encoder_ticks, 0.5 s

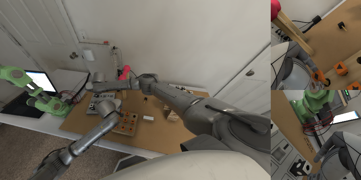R joints 68 12 -77 68 47 -40 -1, 734 153 101, 36 -10 -93, 26 96 0, 17, tips 15 28 134, 16 73 135, 7 49 68, -11 46 60. L joints 24 19 -57 121 7 -86 41, 490 -19 88, 1 0 -100, -86 51 -1, 9, tips 15 -32 134, 17 -67 135, 7 -48 76, -11 -44 67. Torso joints 751. Base. Head -18 48. Camera 131 -23 697, 63 -21 -74, -31 -95 0
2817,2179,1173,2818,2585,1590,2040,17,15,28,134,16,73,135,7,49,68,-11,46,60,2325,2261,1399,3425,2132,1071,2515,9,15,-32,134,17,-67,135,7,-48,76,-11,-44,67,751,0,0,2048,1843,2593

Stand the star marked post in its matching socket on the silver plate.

2827,2381,1209,3157,2646,1481,2072,17,15,28,134,16,73,135,7,46,78,-11,43,71,2352,2332,1436,3476,2271,1107,2412,0,16,-50,128,19,-50,129,7,-48,71,-11,-45,61,750,0,0,2048,1844,2593
